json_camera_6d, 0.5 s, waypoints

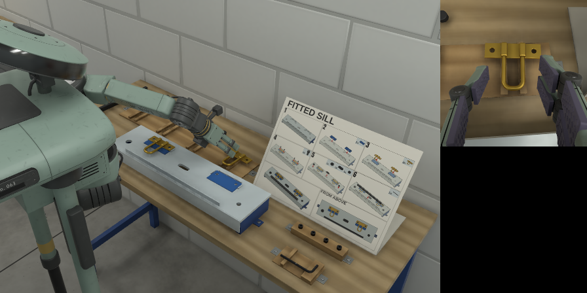R 15 -2 1518, 47 37 80, 72 37 -59, 58. Base. Camera 976, 1 -81 -59
{"arm": {"position": [0.015, -0.002, 1.518], "rotation": [0.512, -0.854, 0.096, 0.721, 0.366, -0.588], "gripper": 0.058}, "base": [0.000, 0.000, 0.000]}

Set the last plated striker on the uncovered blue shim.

{"arm": {"position": [0.046, -0.008, 1.552], "rotation": [0.674, -0.567, 0.474, 0.727, 0.395, -0.561], "gripper": 0.058}, "base": [0.000, 0.000, 0.000]}
